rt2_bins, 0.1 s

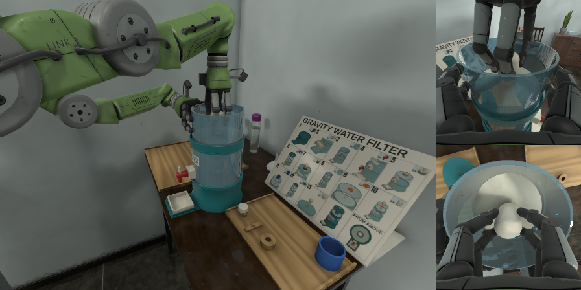R 534 -22 291, 1 0 -100, -39 -92 0, 29, tips 18 -23 148, 18 22 148, -18 21 147, -18 -22 147. L 530 14 282, 11 -98 -17, -99 -11 0, 126, tips 19 79 143, 18 -81 142, -18 -79 143, -18 77 144. Base. Camera 160 -473 471, 58 70 -42, 77 -64 1

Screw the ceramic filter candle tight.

0 128 128 127 128 128 122 234 128 138 122 128 114 119 128 115 120 128 142 120 128 128 128 128 128 128 0 128 128 128 128 128 128 128 128 128 128 128 128 128 128 128
